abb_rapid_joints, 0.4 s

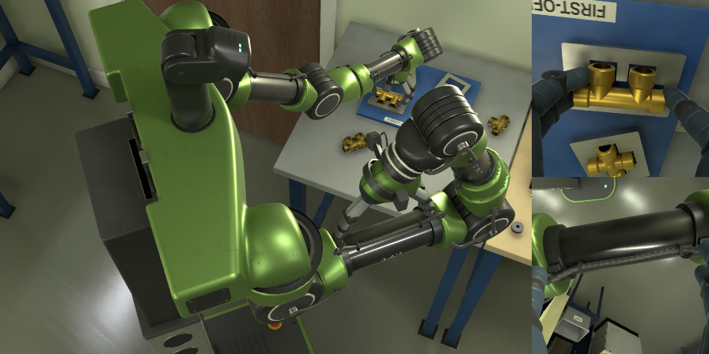R joints -3 76 130 -2 114 2, 271 -206 1519, 0 0 -100, 100 0 0, 126, tips 0 -75 146, 12 74 147, -12 74 147. L joints 14 41 44 -33 -107 -62, 623 413 918, -2 -4 -100, -72 69 -2, 67, tips 0 45 145, 12 -33 147, -12 -45 147. Torso joints 729. Base. Camera -28 -664 2531, 13 50 -85, 94 -33 -5
T_ROB_R: MoveAbsJ [-3.2,76.4,129.9,-2.2,113.9,1.5], vmax, fine, tool0;
T_ROB_R: g_MoveTo 126.1;
T_ROB_R: Set_thumb [0.0,-74.8,145.6];
T_ROB_R: Set_index [11.5,73.6,146.7];
T_ROB_R: Set_middle [-11.5,73.6,146.7];
T_ROB_L: MoveAbsJ [14.3,41.1,43.7,-32.7,-106.6,-62.1], vmax, fine, tool0;
T_ROB_L: g_MoveTo 67.2;
T_ROB_L: Set_thumb [0.0,45.1,145.2];
T_ROB_L: Set_index [11.5,-33.5,146.7];
T_ROB_L: Set_middle [-11.5,-44.9,146.6];
Set_torso [729.1];
Set_base [0.0,0.0,0.0];

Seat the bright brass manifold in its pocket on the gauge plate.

T_ROB_L: MoveAbsJ [14.3,41.0,43.9,-32.7,-106.7,-62.1], vmax, fine, tool0;
T_ROB_L: g_MoveTo 72.6;
T_ROB_L: Set_thumb [0.0,48.1,145.3];
T_ROB_L: Set_index [11.5,-37.0,146.9];
T_ROB_L: Set_middle [-11.5,-48.7,146.9];
Set_base [0.2,0.0,0.0];
